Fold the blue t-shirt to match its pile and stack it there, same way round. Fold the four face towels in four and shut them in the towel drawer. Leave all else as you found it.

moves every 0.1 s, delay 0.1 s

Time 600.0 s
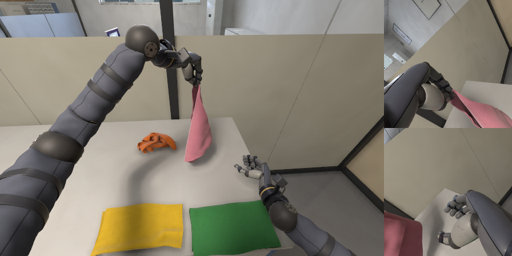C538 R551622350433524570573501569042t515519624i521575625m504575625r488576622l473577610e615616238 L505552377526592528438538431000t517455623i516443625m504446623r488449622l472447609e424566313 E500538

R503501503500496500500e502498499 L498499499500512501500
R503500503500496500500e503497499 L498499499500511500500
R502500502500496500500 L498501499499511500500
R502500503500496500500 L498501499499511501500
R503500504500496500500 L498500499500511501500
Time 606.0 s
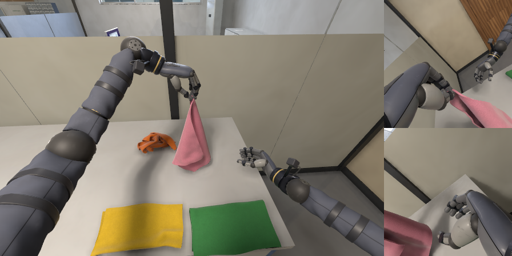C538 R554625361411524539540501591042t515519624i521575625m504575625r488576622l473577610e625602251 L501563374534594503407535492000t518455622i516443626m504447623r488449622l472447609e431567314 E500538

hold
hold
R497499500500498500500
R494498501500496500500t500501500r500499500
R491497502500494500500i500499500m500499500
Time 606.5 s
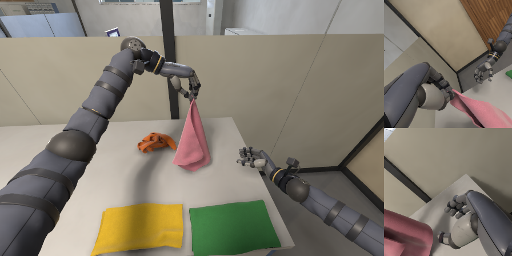C538 R553624361410524537539501592042t515519624i521575625m504575625r488576622l473577610e625601252 L501563374534594503407535492000t518455622i516443626m504447623r488449622l472447610e431567314 E500538

R487497502500492501500i500501500m500501500
R483496503501491501500t500505500i500498500m500499500
R480495503501489501500t501500500i500501500m500501500r500499500l500499500
R479496503500488501500t500504500i500498500m500499500
R480497503500488501500t500499500i500501500m500501500r500499500
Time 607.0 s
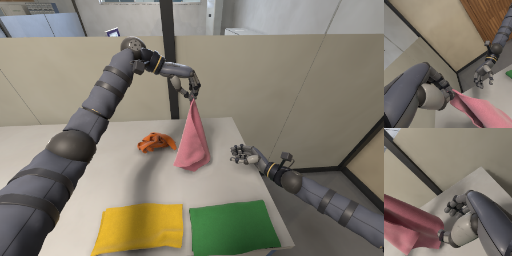C538 R544622362405522521522500598039t515521624i521575625m504575625r488575622l473577610e625597260 L501563374534594504407534492000t518455622i516443626m504447623r488449622l472447610e431567314 E500538

R479498503500488501500t500504499i500498500m500499500
R479499503500487501500t500498500m500498500r500499500l500499500
R478500503500486502500t500498500
R479501503500486502500i500499500m500498500e485502522
R478501503500487501500t500504500i500499500m500501500
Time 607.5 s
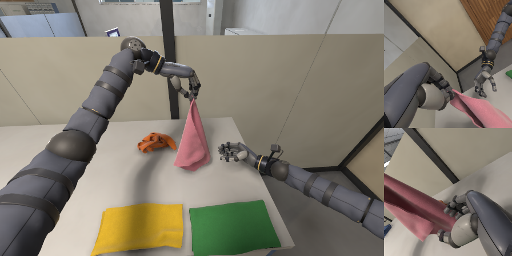C538 R532622362402519497497500600037t515521624i521573625m504573625r488573622l472576610e621593273 L501563374534594504407534492000t518455622i516443626m504447623r488449622l472447610e431567314 E500538

R478500502500490501500t500499500i500501500m500501500
R478500500500494501500t500499500i500500501m500499500
R478500498500497500500
R478500498i500499500
R479500497
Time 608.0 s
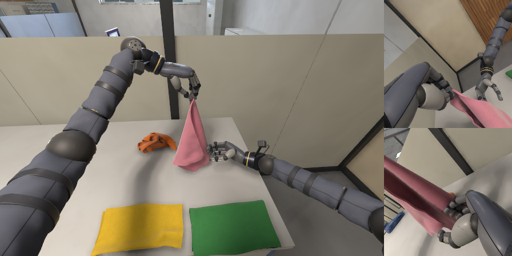C538 R520622362403517484483500599037t515521624i521573626m504573625r488573622l472576610e614595282 L501563374534594503407535492000t518455622i516443626m504447623r488449622l472447609e431567314 E500538

R482500496
R485500497
R489500498
R492499498
R496499498
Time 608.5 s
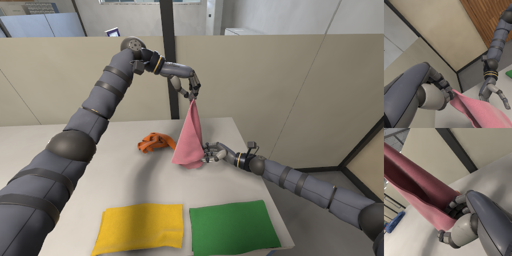C538 R512622361403518484484500599036t515521624i521572625m504572625r488573622l472576610e610596284 L501563374534594503407535492000t518455622i516443626m504447623r488449622l472447610e431567314 E500538

hold
R500500500
hold
hold
hold
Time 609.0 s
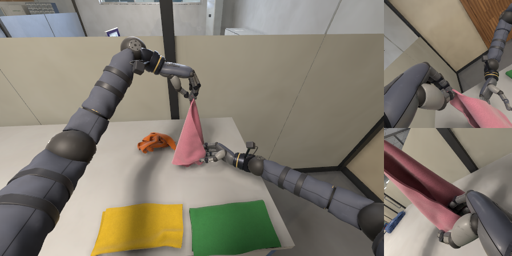C538 R511622360403518484484500599036t515521624i521572625m504572625r488573622l472576610e610596284 L501563374534594503407535492000t518455622i516443626m504447623r488449622l472447609e431567314 E500538

hold
hold
hold
hold
hold
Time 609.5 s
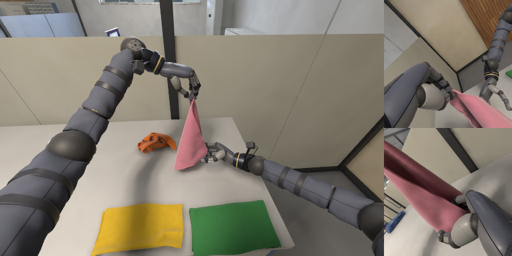C538 R511622360403518484484500599036t515521624i521572625m504572625r488573622l472576610e610596284 L501563374534594503407535492000t518455622i516443626m504447623r488449622l472447610e431567314 E500538

hold
hold
hold
hold
hold
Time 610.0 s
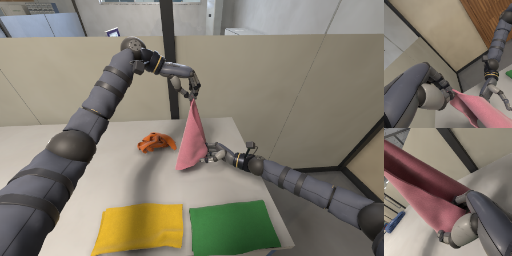C538 R511622360403518484484500599036t515521624i521572625m504572625r488573622l472576610e610596284 L501563374534594503407535492000t518455622i516443626m504447623r488449622l472447609e431567314 E500538

hold
hold
hold
hold
hold
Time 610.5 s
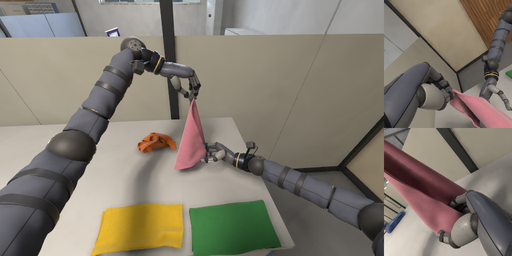C538 R511622360403518484484500599036t515521624i521572625m504572625r488573622l472576610e610596284 L501563374534594503407535492000t518455622i516443626m504447623r488449622l472447610e431567314 E500538

hold
hold
hold
hold
hold
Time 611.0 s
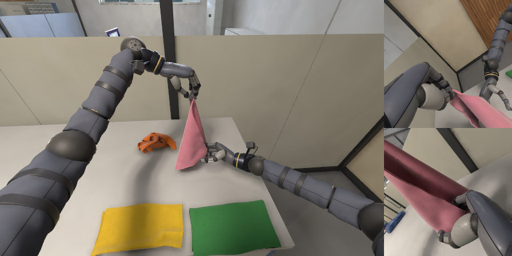C538 R511622360403518484484500599036t515521624i521572625m504572625r488573622l472576610e610596284 L501563374534594503407535492000t518455622i516443626m504447623r488449622l472447609e431567314 E500538

hold
hold
hold
hold
hold
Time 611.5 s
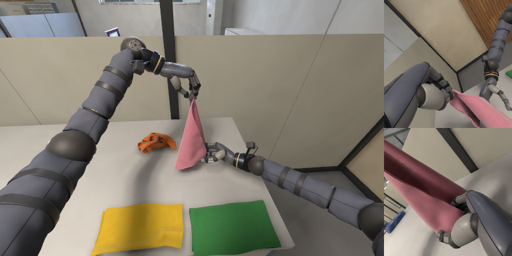C538 R511622360403518484484500599036t515521624i521572625m504572625r488573622l472576610e610596284 L501563374534594503407535492000t518455622i516443626m504447623r488449622l472447609e431567314 E500538

hold
hold
hold
hold
hold
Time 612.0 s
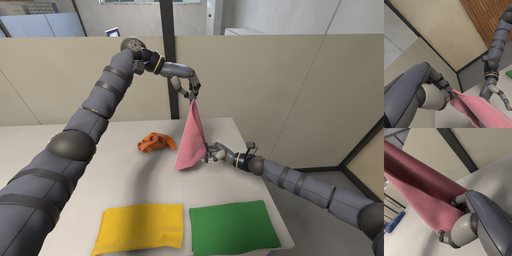C538 R511622360403518484484500599036t515521624i521572625m504572625r488573622l472576610e610596284 L501563374534594503407535492000t518455622i516443626m504447623r488449622l472447609e431567314 E500538

hold
hold
hold
R501500499t500502500i500499500r500494500l500493500
R502500499t501509499i500495499m500498500
Rt500504500i500496500m500496500r500496500l500497499
